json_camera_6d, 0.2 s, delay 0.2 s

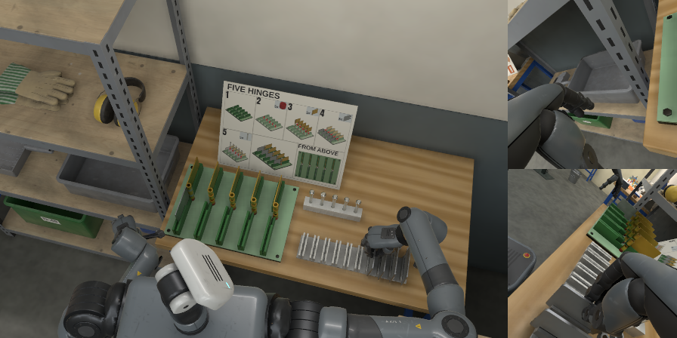R 351 244 1526, 3 51 86, -96 -21 16, 0, tips 17 40 123, 24 54 125, 6 54 124, -13 42 58. L -363 211 1605, 3 51 86, 48 75 -46, 96, tips 17 13 122, 29 -106 123, 6 -107 125, -18 -107 121. Base. Camera 1537, -3 -50 -86
{"right": {"position": [0.351, 0.244, 1.526], "rotation": [-0.263, 0.834, -0.485, -0.964, -0.214, 0.156], "gripper": 0.000, "thumb": [0.017, 0.040, 0.123], "index": [0.024, 0.054, 0.125], "middle": [0.006, 0.054, 0.124], "ring": [-0.013, 0.042, 0.058]}, "left": {"position": [-0.363, 0.211, 1.605], "rotation": [0.878, -0.424, 0.221, 0.477, 0.751, -0.456], "gripper": 0.096, "thumb": [0.017, 0.013, 0.122], "index": [0.029, -0.106, 0.123], "middle": [0.006, -0.107, 0.125], "ring": [-0.018, -0.107, 0.121]}, "base": [0.000, 0.000, 0.000]}

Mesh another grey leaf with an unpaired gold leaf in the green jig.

{"right": {"position": [0.314, 0.223, 1.503], "rotation": [-0.263, 0.835, -0.483, -0.965, -0.215, 0.152], "gripper": 0.000, "thumb": [0.020, 0.064, 0.111], "index": [0.023, 0.039, 0.118], "middle": [0.006, 0.041, 0.117], "ring": [-0.013, 0.042, 0.057]}, "left": {"position": [-0.363, 0.211, 1.604], "rotation": [0.878, -0.424, 0.221, 0.477, 0.751, -0.456], "gripper": 0.096, "thumb": [0.017, 0.013, 0.122], "index": [0.029, -0.106, 0.123], "middle": [0.006, -0.107, 0.125], "ring": [-0.018, -0.107, 0.121]}, "base": [0.000, 0.000, 0.000]}
